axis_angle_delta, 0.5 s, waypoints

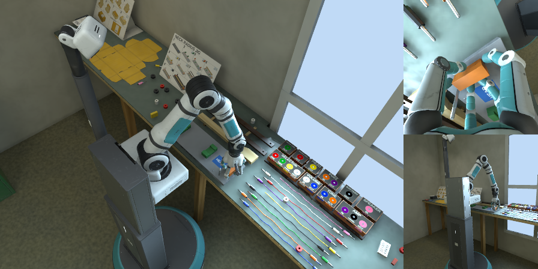R 423 -155 39, 0 -1 -100, 1 100 -1, 30, tips 0 -27 145, 46 -15 147, 12 17 146, -13 18 147, -46 -15 147. Base. Camera -333 -663 1446, 44 44 -78, 73 -68 3

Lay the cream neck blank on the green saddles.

position: 0.0 0.0 -0.1; gripper: 4.1; thumb: 0.0 -0.3 0.0; index: 0.2 0.0 0.0; middle: 0.4 0.6 0.0; ring: -0.3 0.4 0.0; little: -0.2 0.0 0.0
base: 0.0 0.0 0.0
